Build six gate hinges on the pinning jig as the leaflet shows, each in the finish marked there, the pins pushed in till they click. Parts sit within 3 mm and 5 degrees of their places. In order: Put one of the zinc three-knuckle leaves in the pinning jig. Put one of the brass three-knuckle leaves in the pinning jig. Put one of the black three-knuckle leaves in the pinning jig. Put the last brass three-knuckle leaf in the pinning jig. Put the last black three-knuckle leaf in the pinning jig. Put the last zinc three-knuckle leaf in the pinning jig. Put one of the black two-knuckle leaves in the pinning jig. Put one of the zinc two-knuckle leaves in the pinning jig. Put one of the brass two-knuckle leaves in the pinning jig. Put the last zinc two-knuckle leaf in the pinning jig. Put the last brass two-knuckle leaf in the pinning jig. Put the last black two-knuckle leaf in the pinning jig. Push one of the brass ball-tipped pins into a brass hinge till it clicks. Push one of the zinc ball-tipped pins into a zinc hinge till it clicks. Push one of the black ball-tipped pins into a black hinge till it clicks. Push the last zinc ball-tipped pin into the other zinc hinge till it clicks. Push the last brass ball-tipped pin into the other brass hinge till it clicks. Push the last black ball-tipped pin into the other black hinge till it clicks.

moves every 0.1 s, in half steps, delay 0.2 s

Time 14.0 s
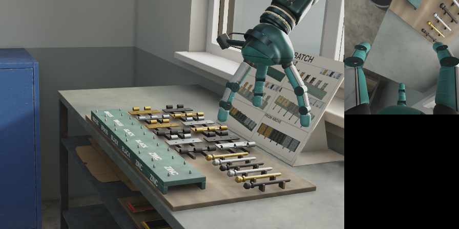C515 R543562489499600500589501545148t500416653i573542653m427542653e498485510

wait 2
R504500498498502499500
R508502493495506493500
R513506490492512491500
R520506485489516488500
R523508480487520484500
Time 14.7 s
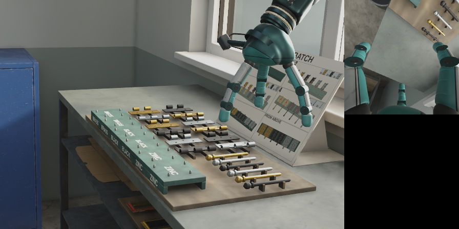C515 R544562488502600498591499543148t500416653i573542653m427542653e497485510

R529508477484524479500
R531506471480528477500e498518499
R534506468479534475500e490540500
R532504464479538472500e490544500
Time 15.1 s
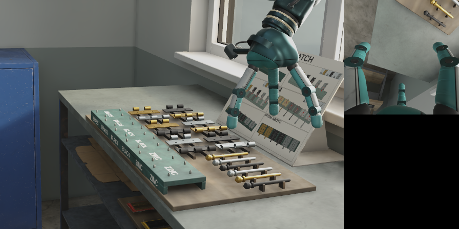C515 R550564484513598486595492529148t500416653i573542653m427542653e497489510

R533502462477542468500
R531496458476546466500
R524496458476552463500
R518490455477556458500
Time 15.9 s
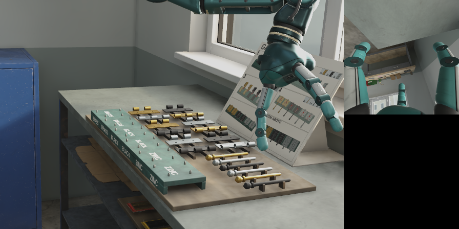C515 R560562467531577444584450478148t500416653i573542653m427542653e493505510

R473490473486568453500
R464490478489570453500
R456494485492570452500
R452498492496570453500
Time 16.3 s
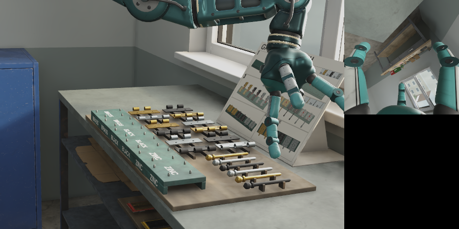C515 R557559460521561423547425453148t500416653i573542653m427542653e489514510

R449504500499570453500
R447506506502570453500
R446512516505568455500
R450514521508566455500
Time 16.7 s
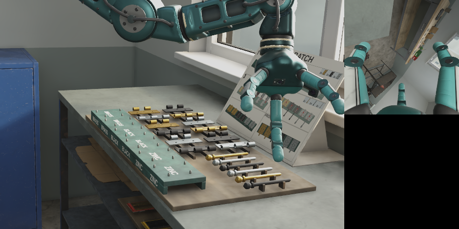C515 R547558457499555416493416445148t500416653i573542653m427542653e483524511

R450518527510564456500
R455518530513560459500
R461518533514556463500
R465518534516552464500
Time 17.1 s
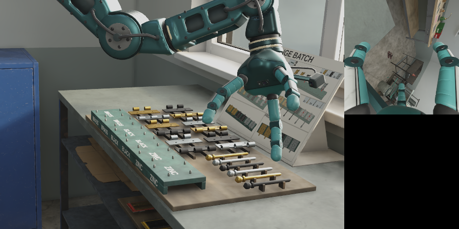C515 R536561462480563425444429456148t500416653i573542653m427542653e476533512

R472518534515548466500
R477516535515544469500
R481512533515540471500
R483510530516534474500
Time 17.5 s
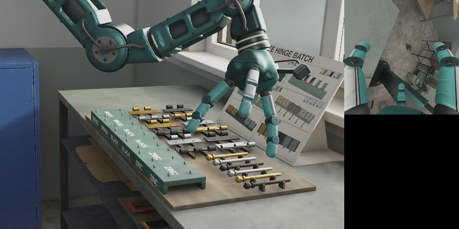C515 R528565469473576441415452477148t500416653i573542653m427542653e470539514

R489508527513528477500
R491506524512524482500
R494504521511520486500
R495504516509516489500
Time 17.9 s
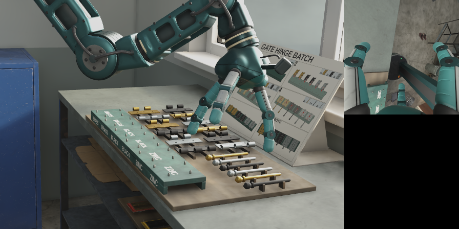C515 R525568476477588458404473497148t500416653i573542653m427542653e465544515

R497502510505510494500
R499500504503504497500
R499500502
hold
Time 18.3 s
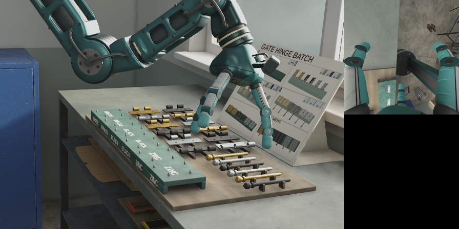C515 R524569479479591465402479505148t500416653i573542653m427542653e464545515

hold
hold
B495500506
B484500519
R499500502 B469499536
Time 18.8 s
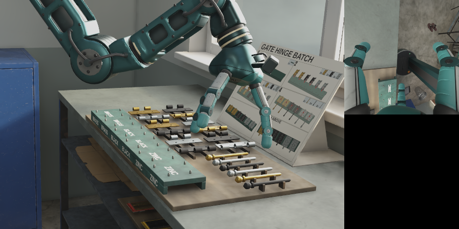C515 R524569480479591465402480505148t500416653i573542653m427542653e463545515

B456498552
R488494498 B446497564
B441496570
R498498499 B439496572
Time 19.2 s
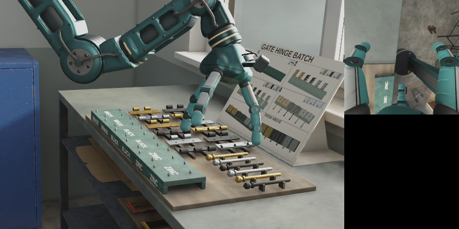C515 R519570487482591463402479496148t500416653i573542653m427542653e454545516

B442496568
B449497559
R503502500 B460498546
B473499530
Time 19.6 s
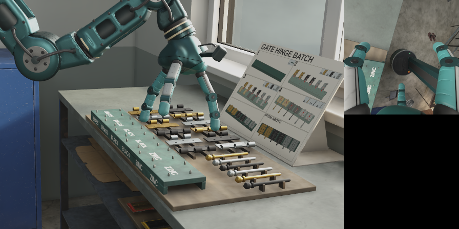C515 R499569499491591460405480475148t500416653i573542653m427542653e429545514

R504502501 B488499513
R506504502
hold
hold
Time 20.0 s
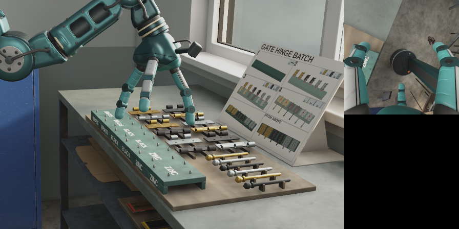C515 R491568502494592460408480468148t500416653i573542653m427542653e423545512

hold
hold
B501500501
B506500506
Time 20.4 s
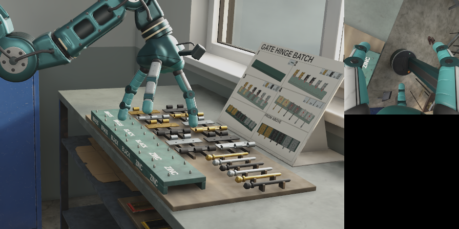C515 R493569502493591460408479468148t500416653i573542653m427542653e423545512

B515500517
B527501532
R504502508 B538502547
B548503558
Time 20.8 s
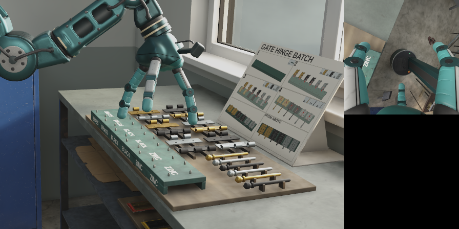C515 R493569505494592460408480467148t500416653i573542653m427542653e424545515

R501502511 B557504565
B564504572
B568505577
B571506581
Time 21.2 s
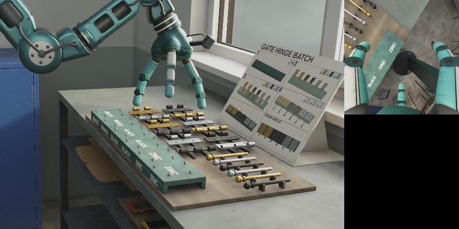C515 R502569546501592460415480451148t500416653i573542653m427542653e433545548

B571506581
B570505578
B567505574
B562505569
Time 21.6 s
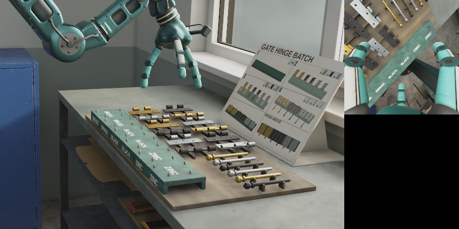C515 R502569601510591461428479433148t500416653i573542653m427542653e434545586

B554504560
B545503548
B535502537
B524501525
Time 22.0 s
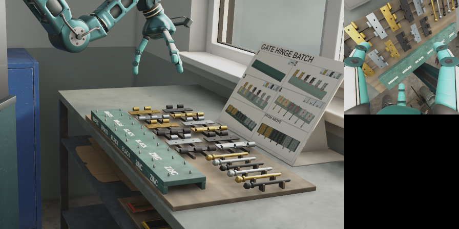C515 R493569647518591463442479421148t500416653i573542653m427542653e429545617

R502498491 B512501512
R503498490
hold
hold
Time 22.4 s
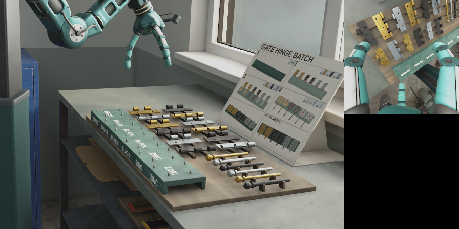C515 R488569661520591464447479418148t500416653i573542653m427542653e427545625

hold
hold
hold
hold
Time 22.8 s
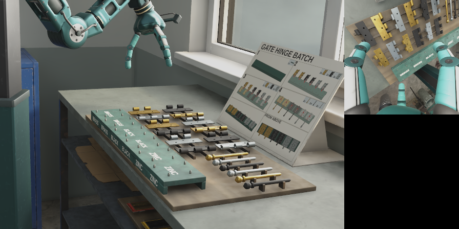C515 R488569660520591465447480417148t500416653i573542653m427542653e427545625

hold
B500500500
R500506500e500506500
R499520502e500520500
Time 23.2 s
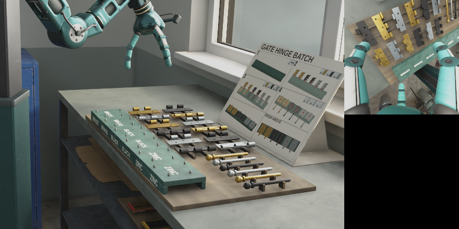C515 R488569660520591465447479417148t500416653i573542653m427542653e427545625

R499538502e498536499
R500550500e497546497
R501554498e497548497
R501550498e498546499
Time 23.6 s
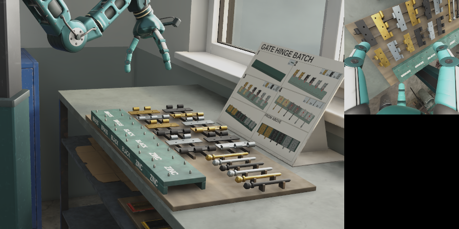C515 R488574660520591465447479417148t500416653i573542653m427542653e427551624

R500542500e500544500
R499538502e502542501
R499530502e505540504
hold
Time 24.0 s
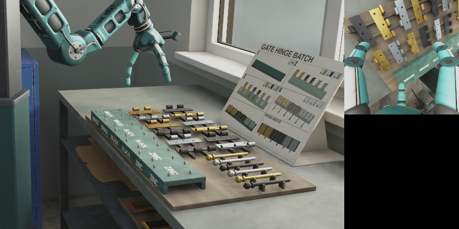C515 R488584660520591465447479417148t500416653i573542653m427542653e427561624

hold
hold
hold
hold
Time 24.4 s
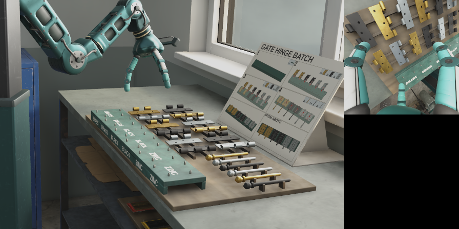C515 R488587660520591465447480417148t500416653i573542653m427542653e427564625

R501506493500502500500t500503500i498499500m502499500
R504514483500504500500t500508500i493496500m507496500
R509524466500508500500t500512500i490494500m510494500
R512532453500510500500t500510500i490495500m510494500
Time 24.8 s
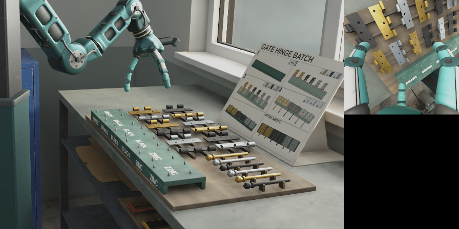C515 R488588660520591465447480418148t500417653i572542653m428542653e427564624

R513536446500512500500t500504500i501500500m499500500
R511536448500512500500t500505502i489494502m511494502
R509528461500510500500t500495500i499499500m502499500
R506518474t500500499i498499499
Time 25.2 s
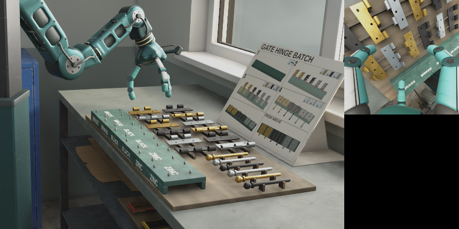C515 R490594651517591463442479421127t500429653i562536653m438536653e426567619

R502508488498502499500t500501499i499499499m501499499
Rt500518501i479488500m521488500
Rt500502499i501500499m499500499
Rt500497499
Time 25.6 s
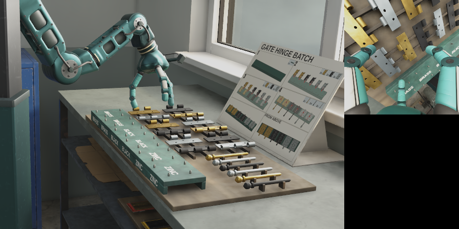C515 R491598645515591462438479424121t500429653i559534653m441534653e425569615

Rt500493499
hold
Ri502501500
hold
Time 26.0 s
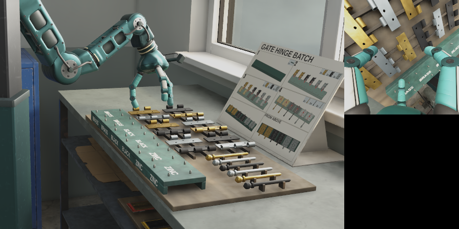C515 R491598645516591462438479424118t500432653i558533652m442533653e425569615

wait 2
R500510503498500499500
R500520503495500496500
R499530504493500497500
R499534504493500497500
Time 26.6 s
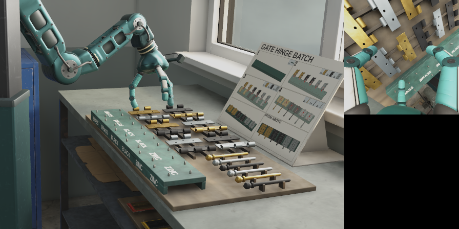C515 R491598645516591462438479424121t500431653i560535652m441534652e425569615

R500536503494500498500
R500534500
R500528500
R500522500
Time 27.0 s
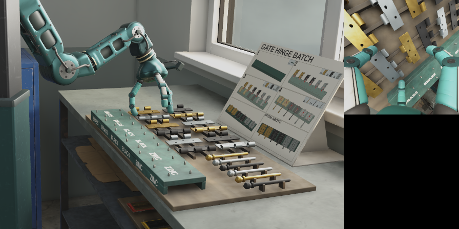C515 R491606646518588457437477426121t500431653i560535652m441534652e423570615

R500512500
hold
Rm500500501
hold
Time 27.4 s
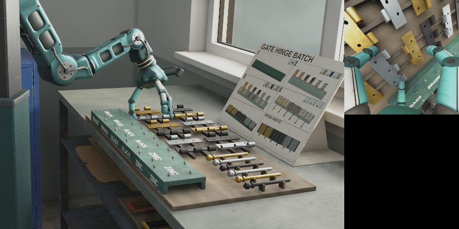C515 R491609646518589457437477426121t500432653i560534652m440534652e422570615

Rt500499500
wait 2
Rt500505500i495497500
Rt500511500i490494500
Rt500511500i489494500
R500506500t500497500i489494500
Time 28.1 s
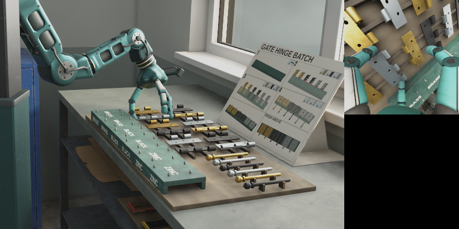C515 R491609646518589457438477425117t500434653i557533652m441534653e422570615

Rt500494500i489494500
Ri489494500
Ri490494500
Rt500508500i494496499m508495501
